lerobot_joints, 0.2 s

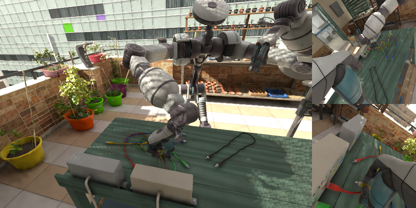R joints 121 45 -117 80 -97 95 -29, 776 -433 49, 7 10 -99, -44 -89 -12, 0, tips 24 45 132, 28 70 135, 9 56 78. L joints 101 42 -44 121 87 -92 18, 587 73 392, 0 1 -100, -58 82 1, 119, tips 22 14 152, 30 -130 154, 6 -130 154. Torso joints 467. Base. Camera 1233 -474 568, -88 6 -47, 9 100 -4
{"right_j1.pos": 121.3, "right_j2.pos": 45.4, "right_j3.pos": -117.2, "right_j4.pos": 80.1, "right_j5.pos": -97.2, "right_j6.pos": 94.6, "right_j7.pos": -29.3, "right_grip.pos": 0, "right_thumb_x.pos": 23.8, "right_thumb_y.pos": 45.3, "right_thumb_z.pos": 131.9, "right_index_x.pos": 27.5, "right_index_y.pos": 70.2, "right_index_z.pos": 135.0, "right_middle_x.pos": 8.7, "right_middle_y.pos": 56.2, "right_middle_z.pos": 78.1, "left_j1.pos": 100.8, "left_j2.pos": 42.1, "left_j3.pos": -44.2, "left_j4.pos": 120.7, "left_j5.pos": 87.1, "left_j6.pos": -92.2, "left_j7.pos": 18.3, "left_grip.pos": 100, "left_thumb_x.pos": 21.5, "left_thumb_y.pos": 13.6, "left_thumb_z.pos": 151.9, "left_index_x.pos": 29.9, "left_index_y.pos": -129.6, "left_index_z.pos": 153.6, "left_middle_x.pos": 5.8, "left_middle_y.pos": -130.1, "left_middle_z.pos": 154.5, "t1.pos": 466.6, "forward.pos": 0.0, "left.pos": 0.0, "turn_left.pos": 0.0}

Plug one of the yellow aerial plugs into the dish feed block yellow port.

{"right_j1.pos": 119.5, "right_j2.pos": 42.6, "right_j3.pos": -116.7, "right_j4.pos": 71.2, "right_j5.pos": -97.2, "right_j6.pos": 93.2, "right_j7.pos": -34.8, "right_grip.pos": 0, "right_thumb_x.pos": 28.4, "right_thumb_y.pos": 66.5, "right_thumb_z.pos": 120.8, "right_index_x.pos": 32.4, "right_index_y.pos": 47.3, "right_index_z.pos": 118.1, "right_middle_x.pos": 8.8, "right_middle_y.pos": 56.2, "right_middle_z.pos": 78.1, "left_j1.pos": 100.8, "left_j2.pos": 42.2, "left_j3.pos": -44.1, "left_j4.pos": 120.7, "left_j5.pos": 87.2, "left_j6.pos": -92.2, "left_j7.pos": 18.3, "left_grip.pos": 100, "left_thumb_x.pos": 21.5, "left_thumb_y.pos": 13.6, "left_thumb_z.pos": 151.9, "left_index_x.pos": 29.9, "left_index_y.pos": -129.6, "left_index_z.pos": 153.6, "left_middle_x.pos": 5.8, "left_middle_y.pos": -130.1, "left_middle_z.pos": 154.5, "t1.pos": 466.6, "forward.pos": 0.2, "left.pos": 0.0, "turn_left.pos": 0.0}
